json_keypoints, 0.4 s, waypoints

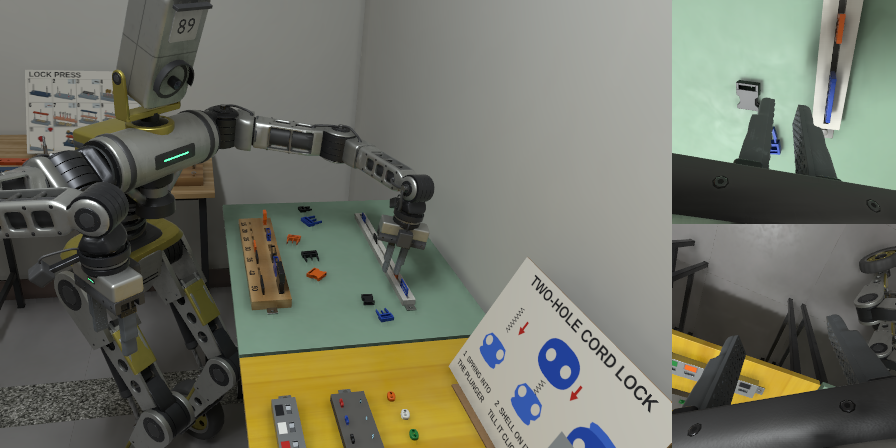R 380 -410 222, 0 -1 -100, -98 17 0, 70. L 545 249 80, -12 -12 -99, 85 50 -17, 18. Base. Camera 995 -867 790, -43 78 -45, 86 51 7
{"right": {"points": [380.2, -409.3, 342.4, 424.8, -417.7, 222.5, 336.2, -402.1, 222.2]}, "left": {"points": [559.9, 262.6, 198.5, 561.0, 258.0, 77.1, 529.0, 239.3, 83.3]}, "base": [0.0, 0.0, 0.000]}

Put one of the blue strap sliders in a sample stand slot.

{"right": {"points": [380.3, -409.4, 342.2, 424.9, -417.8, 222.3, 336.3, -402.1, 222.1]}, "left": {"points": [575.4, 270.7, 197.2, 589.4, 283.2, 77.2, 562.0, 257.7, 77.2]}}
